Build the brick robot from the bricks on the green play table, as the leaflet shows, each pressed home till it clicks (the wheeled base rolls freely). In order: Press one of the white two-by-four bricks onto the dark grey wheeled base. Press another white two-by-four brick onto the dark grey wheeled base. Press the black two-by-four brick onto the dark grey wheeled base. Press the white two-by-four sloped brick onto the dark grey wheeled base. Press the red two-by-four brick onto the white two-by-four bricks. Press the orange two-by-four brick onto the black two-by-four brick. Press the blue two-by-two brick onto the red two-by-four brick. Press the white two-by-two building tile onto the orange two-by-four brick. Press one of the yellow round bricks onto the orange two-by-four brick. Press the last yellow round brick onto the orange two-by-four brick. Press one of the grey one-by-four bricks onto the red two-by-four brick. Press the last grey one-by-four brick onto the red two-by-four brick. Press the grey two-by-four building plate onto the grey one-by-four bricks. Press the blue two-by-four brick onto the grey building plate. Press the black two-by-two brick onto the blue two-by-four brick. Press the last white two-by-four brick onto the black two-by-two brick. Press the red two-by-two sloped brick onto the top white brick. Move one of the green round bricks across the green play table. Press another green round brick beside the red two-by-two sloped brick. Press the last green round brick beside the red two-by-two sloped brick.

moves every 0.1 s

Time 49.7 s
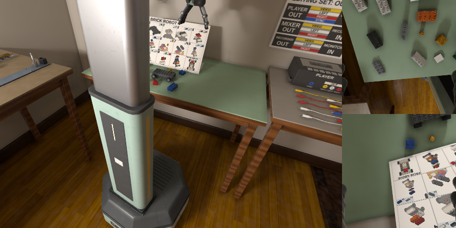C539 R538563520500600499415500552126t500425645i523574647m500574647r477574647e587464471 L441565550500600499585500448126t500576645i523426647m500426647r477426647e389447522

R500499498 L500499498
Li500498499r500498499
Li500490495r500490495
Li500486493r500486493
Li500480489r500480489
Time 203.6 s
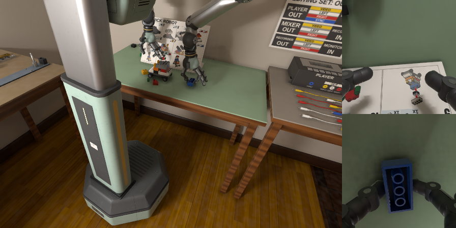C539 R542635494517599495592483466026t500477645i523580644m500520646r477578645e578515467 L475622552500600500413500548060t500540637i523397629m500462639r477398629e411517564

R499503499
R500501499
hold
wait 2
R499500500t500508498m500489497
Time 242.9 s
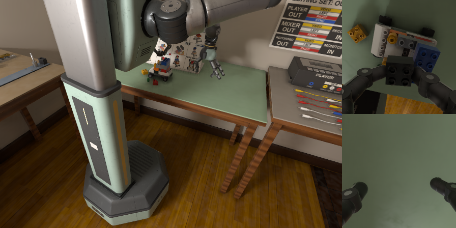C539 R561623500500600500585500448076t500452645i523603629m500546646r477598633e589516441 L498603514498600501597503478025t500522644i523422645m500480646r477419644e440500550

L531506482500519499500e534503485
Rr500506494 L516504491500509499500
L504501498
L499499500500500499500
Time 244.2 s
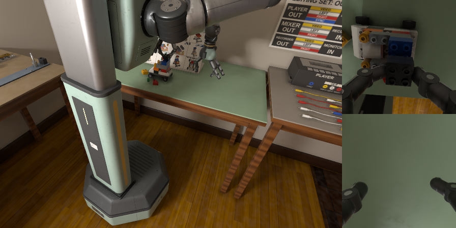C539 R560622500500600500585500448076t500452645i523603629m500546646r477598633e589516441 L504605511498600501594502466025t500522644i523422645m500480646r477419644e449501546

Rr500504496 L497504501500501501500
hold
L499501500
L499501500
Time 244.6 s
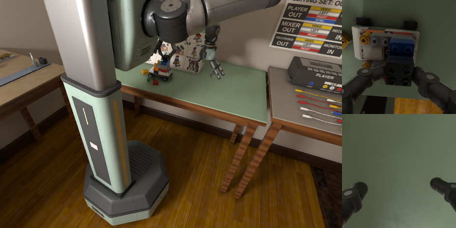C539 R560622500500600500585500448076t500452645i523603629m500546646r477598633e589516441 L504606512497600501594503465025t500522644i523422645m500480646r477419644e449501546

Rr500504496 L499503500
Rr500506494 L498504500
L498506500
L497509500
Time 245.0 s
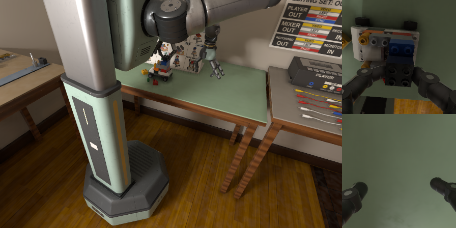C539 R560622500500600500585500448076t500452645i523603629m500546646r477598633e589516441 L504607512498600501594503465025t500522644i523422645m500480645r477419644e449502547

Rr500504496 L497511500
hold
hold
hold
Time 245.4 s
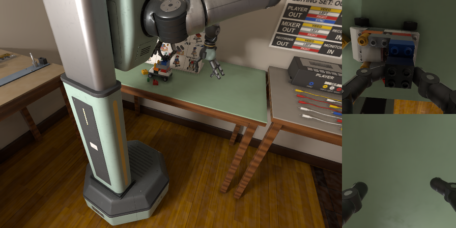C539 R560622500500600500585500448076t500452645i523603629m500546646r477599633e589516441 L504607512498600501594502465024t500522644i523422645m500480645r477419644e449502547

hold
Rr500504496
L498506500t500487496m500520493
L499501500t500499500m500501500
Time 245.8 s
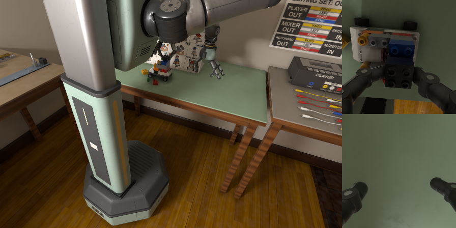C539 R560622500500600500585500448076t500452645i523603629m500546646r477598633e589516441 L504607512498600501594502465025t500522644i523422645m500480645r477419644e449502547

L499499500t500501500m500500501
Rr500504496
Lt500501500m500501500
Lt500501500i500498499m500500499r500499499
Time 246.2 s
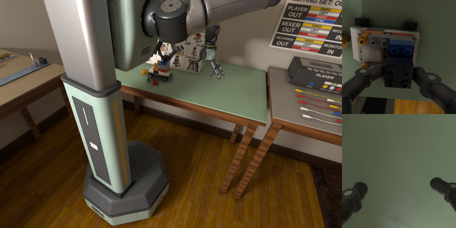C539 R560622500500600500585500448076t500452645i523603629m500546646r477598633e589516441 L504607512497600501594503465029t500524644i523422645m500477646r477419644e449502547

L499498499t500503500i500497499m500498499r500497499
Rr500504496 L499495499t500503500
L499493500t500503500i500498499m500498500r500498499
Li500491495r500494496
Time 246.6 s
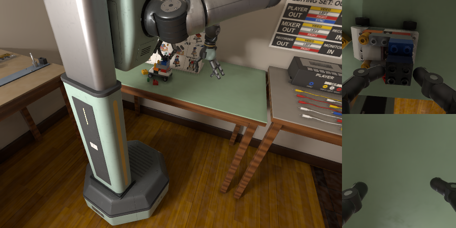C539 R560622500500600500585500448076t500452645i523603629m500546646r477598633e589516441 L504606512498600501594503465034t500527644i523420644m500475645r477415643e449501546

Li500485491m500498501r500490493
Rr500504496 Lt500501501i500484490m500498501
Lt500501501i500487491m500498501r500490493
Lt500498501i500490492m500502501r500489491
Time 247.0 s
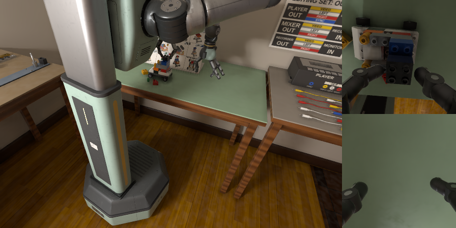C539 R560622500500600500585500448076t500452645i523603629m500546646r477597634e589516441 L504605512497600501594503465037t500528645i523404634m500474646r477406636e449501546

Lt500494500m500506500
Lt500491500i500496497m500510500
Rr500504496 Lt500495500m500505500
Lt500499500m500501500
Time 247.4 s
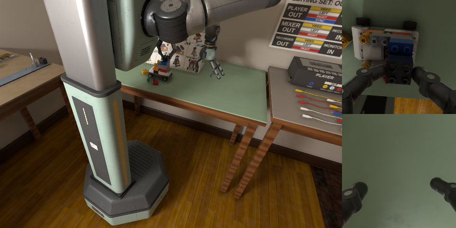C539 R560622500500600500585500448076t500452645i523603629m500546646r477597634e589516441 L504605512497600501594503465028t500524645i523397629m500478647r477400632e449501546

Lt500491497i500503503m500516494r500499499
Lt500481492i500506505m500530486r500502502
Lt500474488i500506505m500538479r500505504
Rr500504497 Li500506505m500537480r500507505
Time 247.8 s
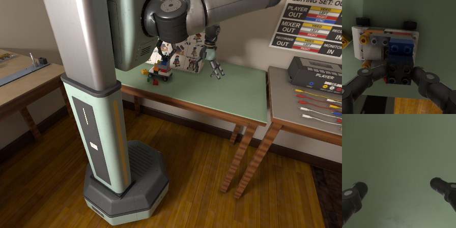C539 R560622500500600500585500448076t500452645i523603629m500546646r477597634e589516441 L504606512497600501594503465025t500523645i523402633m500480646r477402633e449501546

Lt500474489i500506505m500538480r500507505
Lt500475489i500506505r500507505
Rr500504496 Li500507505r500507504
Rr500504497 Lr500507504
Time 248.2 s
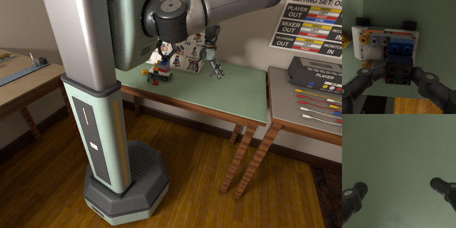C539 R560622500500600500585500448076t500452645i523603629m500546646r477600632e589516441 L504606512497600501594503465025t500522644i523408638m500480646r477411639e449501546

L499497499
L499496499i500502501r500506503
Li500503502r500506503
hold
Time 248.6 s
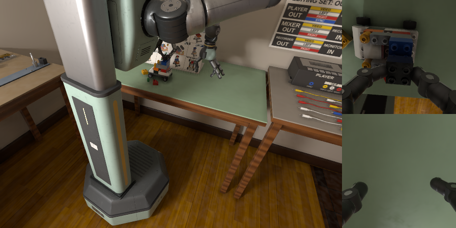C539 R560622500500600500585500448076t500452645i523603629m500546646r477602629e589516441 L504605512497600501594503465025t500522644i523412640m500480646r477417643e449501546

Li500503502r500504502
Li500501500r500503501
hold
L499500500
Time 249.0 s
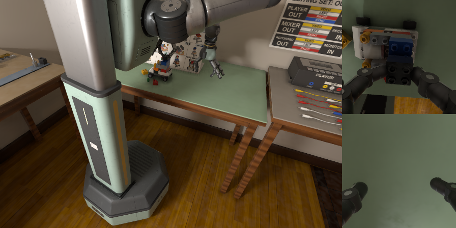C539 R560622500500600500585500448076t500452645i523603629m500546646r477603629e589516441 L504605512497600501594503465025t500522644i523415642m500480646r477422645e449501546

L499501501i500503502
L498501500i500505502
L498501500
L499502499
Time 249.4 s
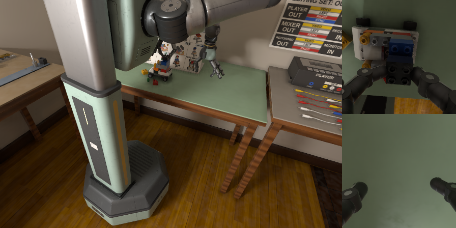C539 R560622500500600500585500448076t500452645i523603629m500546646r477603629e589516441 L504605512498600501594503465025t500522644i523419644m500480646r477423645e449501547

L499503499i500503501
L498505500
L497507500
L497508500
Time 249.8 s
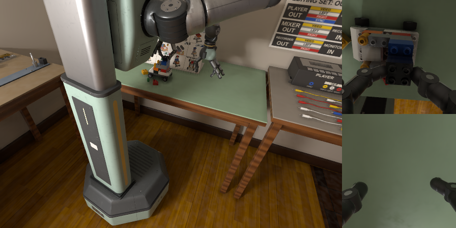C539 R560622500500600500585500448076t500452645i523603629m500546646r477603629e589516441 L504607512498600501594503465025t500522644i523421644m500479646r477423645e449502547

L497507500
hold
hold
L498507499
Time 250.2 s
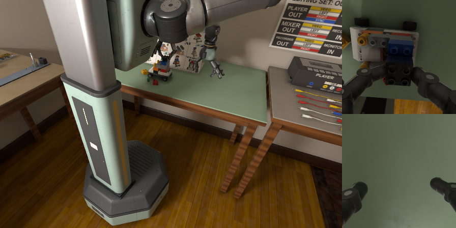C539 R560622500500600500585500448076t500452645i523603629m500546646r477603629e589516441 L504607512498600501594503465024t500522644i523422645m500480646r477423645e449502547

hold
L498505500t500487496m500521493
L498501500t500501500m500501500
R499499500 L499500500m500500501
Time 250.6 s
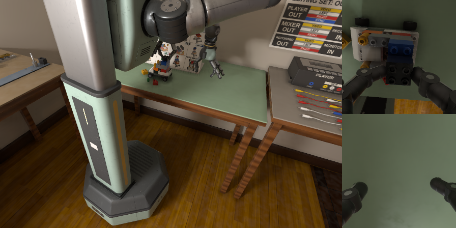C539 R560623500500600500585500448076t500452645i523603629m500546646r477603629e589516441 L504607512497600501594503465027t500523644i523422645m500478646r477423645e449502547

Lm500499500
Lt500500499
Lt500501500m500500499
L498494499t500505500i500498499m500496499r500498499
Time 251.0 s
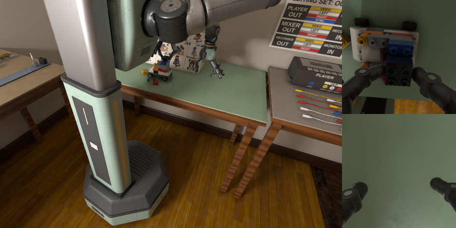C539 R560622500500600500585500448076t500452645i523603629m500546646r477603629e589516441 L504607512497600501594503465030t500524644i523422645m500477646r477423645e449502547

L498484500t500510501i500488494m500491500r500488494
L487478497500494500500t500513500i500483490m500487500r500483491
L467477491500484500500t500513501i500484490m500488501r500486492
L455481497500475500500t500509500i500487491r500487491e464490510
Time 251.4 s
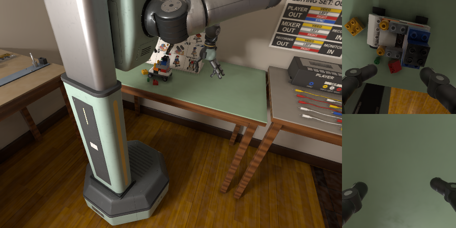C539 R560622500500600500585500448076t500452645i523603629m500546646r477603629e589516441 L495598510497600501598503481054t500536645i523406636m500464646r477407637e442498548

R498499500500500500500 L455489513500468500500i500491493r500491492
L461496529500464500500t500502500i500494495r500492493
L467500541499463501500i500497497
L472502546500465501500e455502509
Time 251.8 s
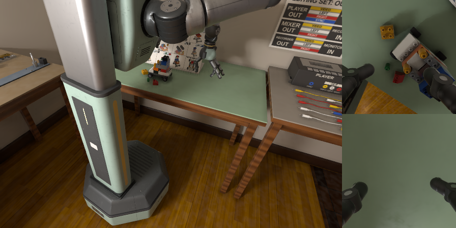C539 R560622500500600500585500448076t500452645i523603629m500546646r477603629e589516441 L479597524497600499594503534059t500539645i523398630m500462647r477399630e422499555

L473504549500466501500r500498499e457498503
L474504549500467500500e459505504
L472505550501468500500
L472506551501470500500
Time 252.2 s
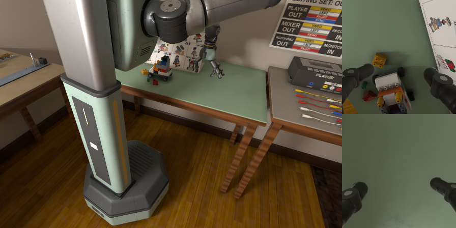C539 R560622500500600500585500448076t500452645i523603629m500546646r477603629e589516441 L468599546498600498566503575060t500539645i523398629m500462647r477397629e402501557

L471507551501470500500
L469508550501469500500
L468509549501469500500e473513499
L469509548500470500500e479510498
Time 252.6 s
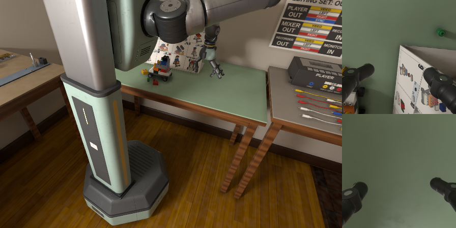C539 R560622500500600500585500448076t500452645i523603629m500546646r477603629e589516441 L455603569499600497525503597060t500539645i523398629m500462647r477397629e387508558

L469509548501470500500
L470511547501470501500
L471513547501469501500
L476515548501467500500
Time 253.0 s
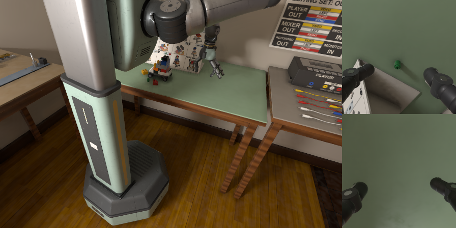C539 R560622500500600500585500448076t500452645i523603629m500546646r477603629e589516441 L442608590500600497478503597060t500539645i523398629m500462647r477397629e380514558

L483518547501466500500
L498520546501467500500
L517522542501469500500
L535524535502472500500
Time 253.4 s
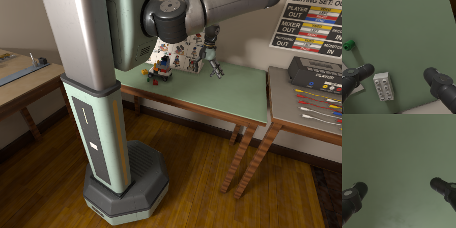C539 R560622500500600500585500448076t500452645i523603629m500546646r477603629e589516441 L444618610501600497434503575060t500539645i523398629m500462647r477397629e389521562

L548523525502478500500
L551523517501485500500
L545522509501492499500
L531517503501496499500
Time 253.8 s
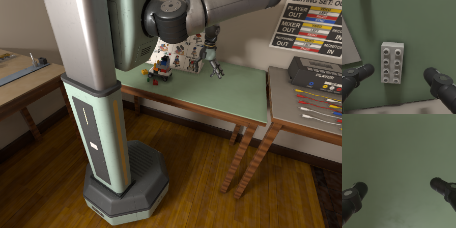C539 R560623500500600500585500448076t500452645i523603629m500546646r477603629e589516441 L461627617501600498420502561060t500539645i523398629m500462647r477397629e413530566

L513507500
L503501498
hold
hold
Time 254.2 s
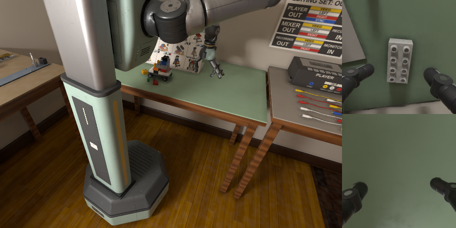C539 R560622500500600500585500448076t500452645i523603629m500546646r477603629e589516441 L465630617502600499420502560060t500539645i523398629m500462647r477397629e416532566

hold
hold
L501499499
hold
hold
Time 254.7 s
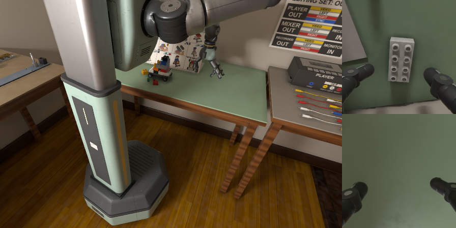C539 R560622500500600500585500448076t500452645i523603629m500546646r477603629e589516441 L465630617502600499420502560060t500539645i523398629m500462647r477397629e417532566

hold
L500507498t500497500m500504500
L500514498t500493500m500507500
L500515499500501500500t500490500m500510500
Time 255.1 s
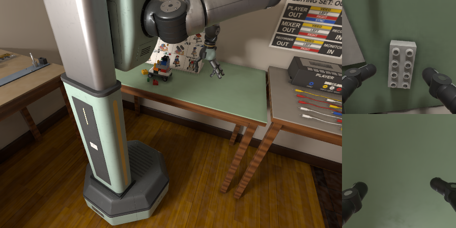C539 R560622500500600500585500448076t500452645i523603629m500546646r477603629e589516441 L466634617502600499420502560053t500536645i523398629m500466647r477397629e417534566

L499512499t500488500m500512500
L499506499t500488500m500512500
Lt500488500m500512500
Lt500498500m500504499
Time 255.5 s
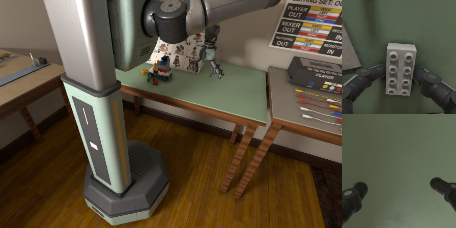C539 R560622500500600500585500448076t500452645i523603629m500546646r477603629e589516441 L465636617502600499420502560029t500525645i523398629m500478647r477397629e418536566

Lt500490497i500503503m500516494r500502502
Lt500481492i500505504m500529486r500505504
Lt500474488i500506505m500537480r500508506
Li500506505m500536481r500507506
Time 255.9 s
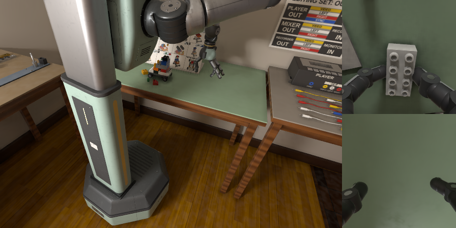C539 R560622500500600500585500448076t500452645i523603629m500546646r477603629e589516441 L465636617502600499420502560025t500523644i523403633m500480646r477403634e418536566

Lt500475489i500506505r500506505
Li500507505r500507505
Lt500476490i500507505
Li500507504
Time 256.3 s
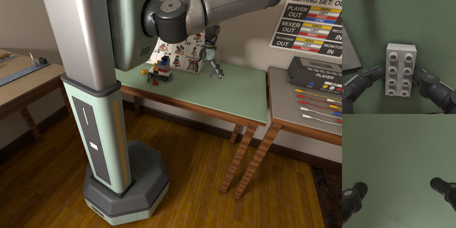C539 R560622500500600500585500448076t500452645i523603629m500546646r477603629e589516441 L465636617502600499420502560025t500523644i523409638m500480646r477410639e418536566

L499500498i500507504r500505503
Li500507504r500506503
L499499499i500507504r500506503
L499495499
